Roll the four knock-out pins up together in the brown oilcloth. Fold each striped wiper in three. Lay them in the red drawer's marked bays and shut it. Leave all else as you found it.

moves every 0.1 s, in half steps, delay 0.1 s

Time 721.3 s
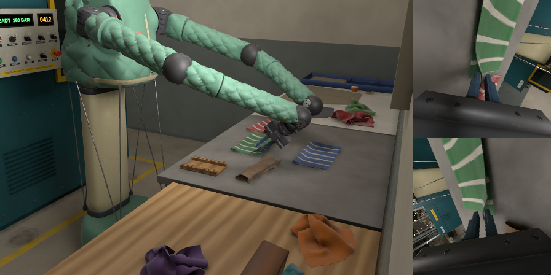C519 R558639632436570532562572469013e472554619 L584638685440569540438428532012e556558768

R516476491499500498503 L514478491499500496504
R506476494494500487500e511484509 L508476500492498488500e501484491
R494474495489500476504 L500474508485498478505
R488470495484500469500 L496470516481496472500
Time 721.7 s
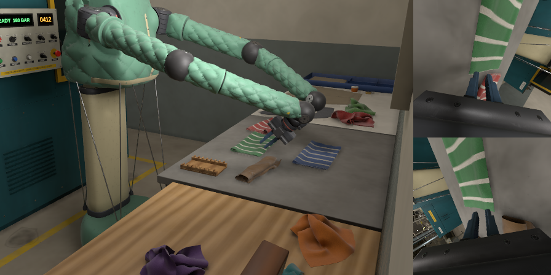C519 R560634630442576529568565466017e470548614 L587634684445576536433435535017e559553773

R487470498484500469500 L492470515480496470500
R488470495484502469500 L496470514480496470500
R491472497486500469503 L495472512481498472503
R491472497486500469500e466470464 L495474512479498473500e512476553
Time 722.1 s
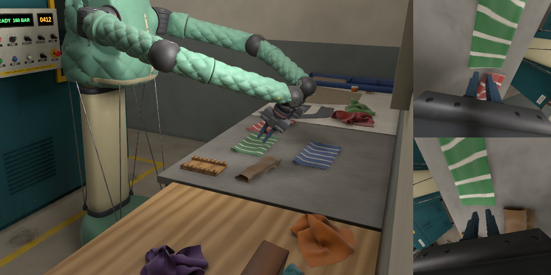C519 R558629630460589520580545460020e459540601 L586629687462589524420455541020e564547790

R491470497487500471500 L495472512479496473500e511478549
R491476499489500476500 L497474511485496479500
R494482500493500483500 L496482507490498486500
R496490501 L499488502494500494500
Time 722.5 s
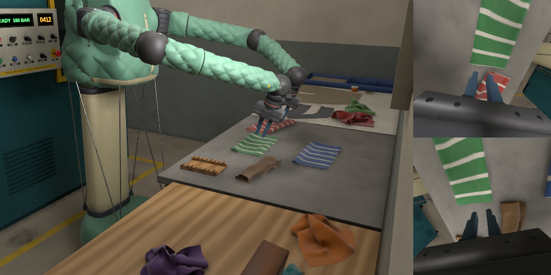C519 R556624629476596512586527457020e451534594 L586624689476596513414473543020e566542802

hold
hold
hold
B499499500
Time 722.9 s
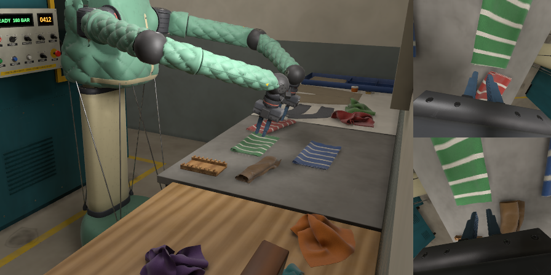C519 R557624629477597512586526457020e450533593 L586624689477597512414474544020e566542803

B494492500
B486481500
B477469500
B471460500
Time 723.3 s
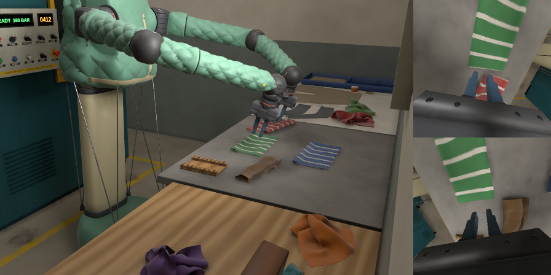C519 R552625627476596512586526457020e445533591 L581625687476596511414474544020e562542801

B469457500
B471460500
B478471499
B488484499
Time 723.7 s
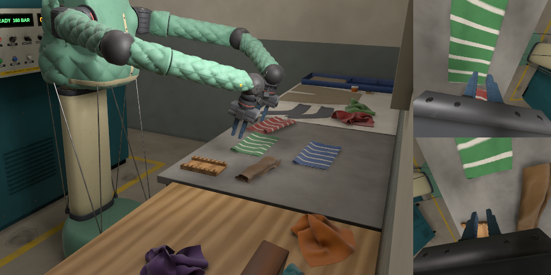C519 R528623617478597512587525457020e424533582 L558622677478597512414475544020e540542792

hold
R509502508498500501500
hold
hold
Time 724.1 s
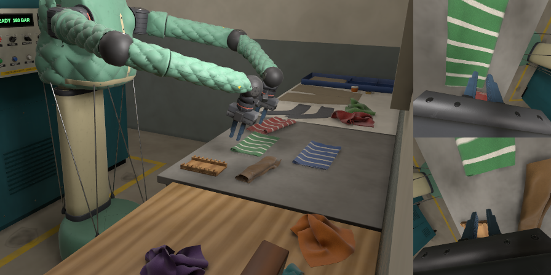C519 R530625618476597511586526456020e423534582 L560626677476596511414473544020e538542790

hold
hold
hold
hold
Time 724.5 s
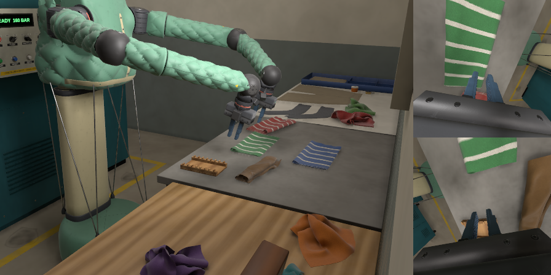C519 R528624617477597512586525456020e422533581 L557624676477597512414474544020e538542790

hold
R501498502
R496496501 L494496506499500498500
L485496519495500491500
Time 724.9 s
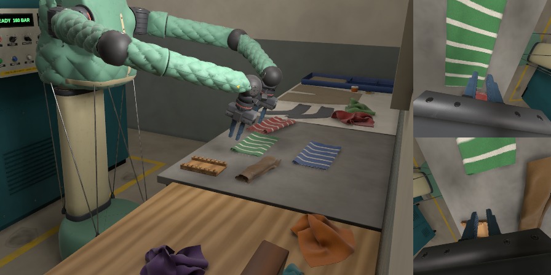C519 R529624617477597512586526456020e422533581 L558624677477597512414474544020e538542791

L477500534493500483503
L470502551489500476500
L463504564485500471504
L461502571484500469500e493492592
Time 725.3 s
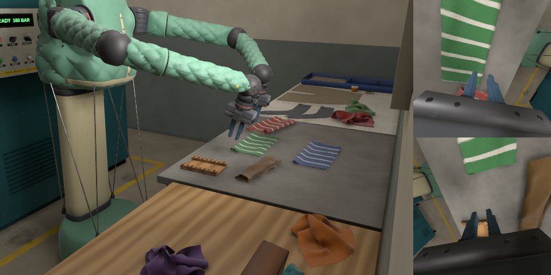C519 R529624617477597512586526456020e422533581 L553625687493600504411492545024e538541807

L459502569484500469500
L459502569484500469500
L458504567484500469504
L459502565484500469500
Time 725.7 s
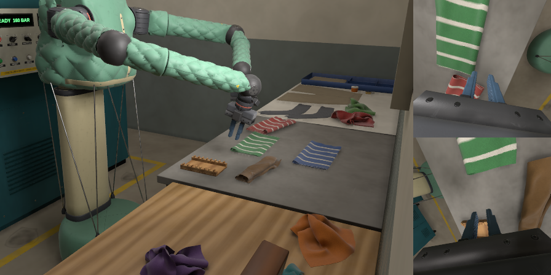C519 R529624617477597512586526456020e422533581 L545626701515599492412517544028e535539828

L457504564484500469500
L453512558487500471500
L451520553487500473500e478522551
L449526545488500474500e479528542
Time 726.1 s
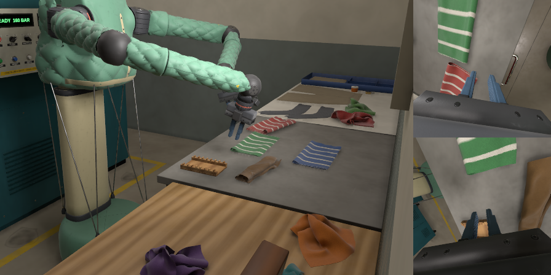C519 R529624617477597512586526456020e422533581 L537628712533593483417537542028e531541841

L448530541489500476503e480534536
L448534541489500476500e478538532
L449532539488500474504e478540530
L451538538489500476500e479542525
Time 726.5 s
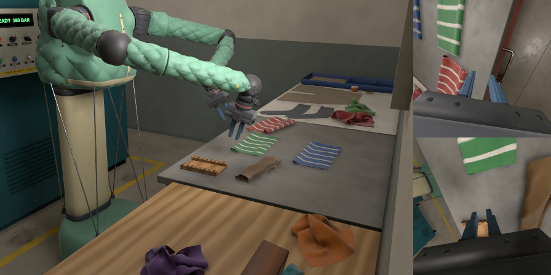C519 R529624617477597512586526456020e423533581 L526636722550582474426557537032e525549852

L459540529490500480500
L471544521494500487500
L483544512
L489546505499500498500
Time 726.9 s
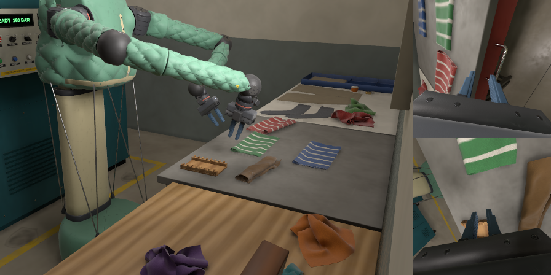C519 R529624617477597512586526456020e423534582 L520645727558576470432565534032e521557855

L492546502499500498500
L491546505499500498500e501522483
L491546505499500498500
L491544505499500498500
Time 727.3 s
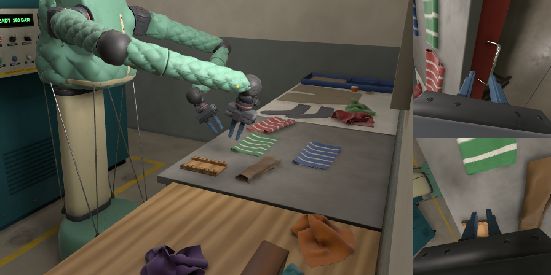C519 R529624617477597512586526456020e423534582 L519654728559575470433566534032e521560854

L491542505499500498500
L495530504
L494520502
L496508499
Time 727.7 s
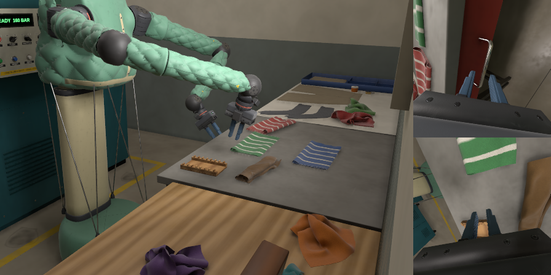C519 R529624617477597512586526456020e423534582 L518662729560574470433567533032e519566853

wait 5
L498496499
hold
hold
L501504496
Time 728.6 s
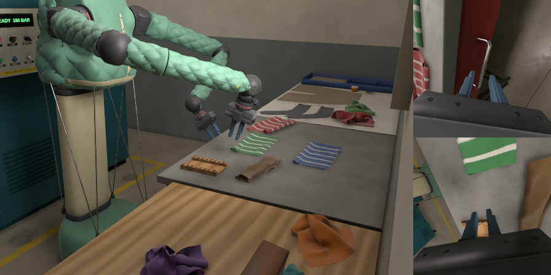C519 R529624617477597512586526456020e423534582 L518663728559575470433567533032e519566852

L506510494
L512516492
L516520491
L516522491
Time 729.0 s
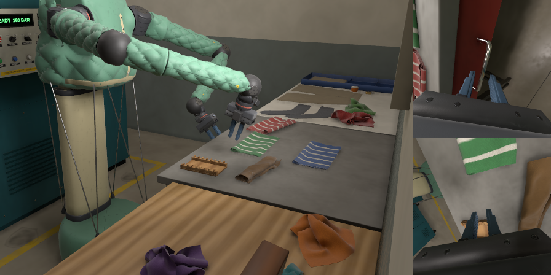C519 R529624617477597512586526456020e423534582 L520666727559575470433567533032e520567850

L516522491e507508477
L518522490e509506476
L518522490
L510516493
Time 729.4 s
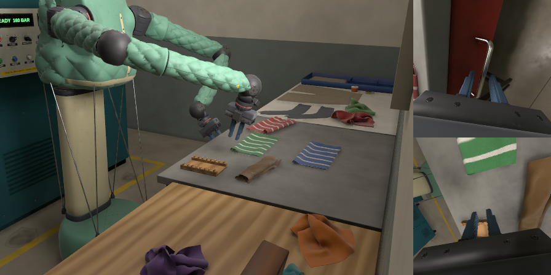C519 R529624617477597512586526456020e423534582 L524671725560574470433567533032e520568848

L507510496
hold
hold
hold
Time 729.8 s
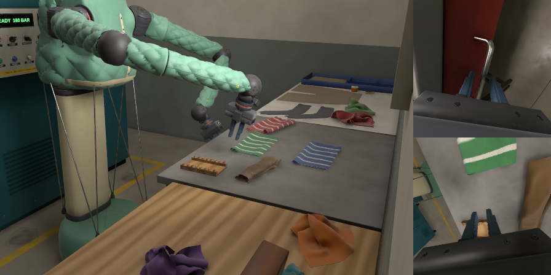C519 R529624617477597512586526456020e423534581 L525674724559575470433567533032e521570847

L498496499499500498468
hold
L498498499500500500500
hold
hold
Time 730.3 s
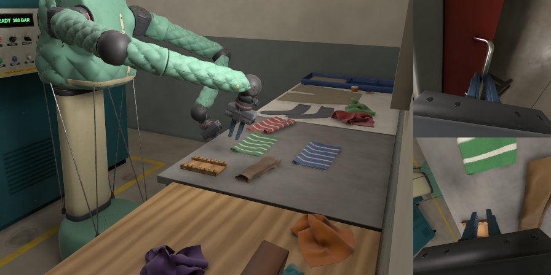C519 R529624617477597512586526456020e423534581 L525674724560574470433567533012e520570847

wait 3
L496496501
L492496502
L485496507
L478496511
L473496513
L473496513
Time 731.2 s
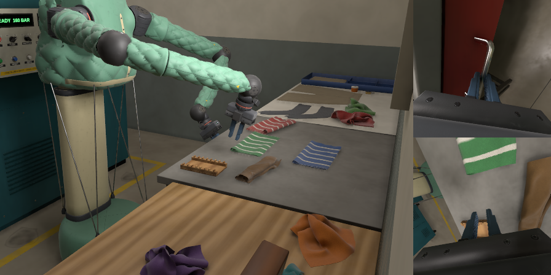C519 R529624617477597512586526456020e423534581 L523674725560574470433567533012e520571848

L467496516
L458496521
L447496525
L444496528
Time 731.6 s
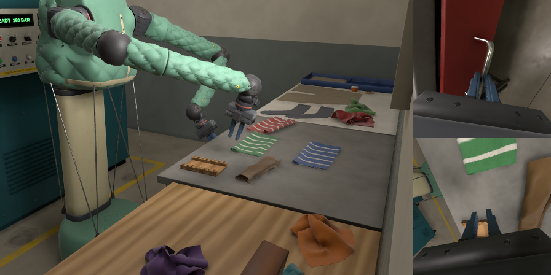C519 R529624617477597512586526456020e422534581 L516674729560574469434567533012e517572851

L444496528
L444496528
L446498527
L446496527
